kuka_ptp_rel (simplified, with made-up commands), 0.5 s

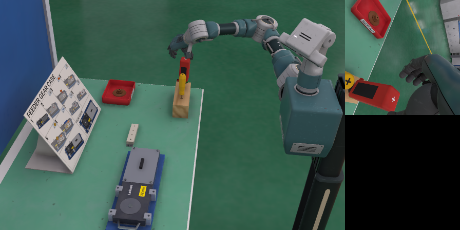R joints 117 75 -105 109 -124 93 -147, 498 -445 245, -20 -48 -85, 96 -28 -7, 63, tips 15 8 125, 21 85 126, 4 86 126, -12 86 122, -27 87 109. Torso joints 685. Base. Camera 400 1291 1236, 6 -79 -60, -99 -10 3

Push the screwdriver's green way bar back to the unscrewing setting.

PTP_REL {A1 -3.37, A2 -10.88, A3 2.40, A4 -26.75, A5 13.67, A6 0.83, A7 -2.30}
GRIP(63.0)
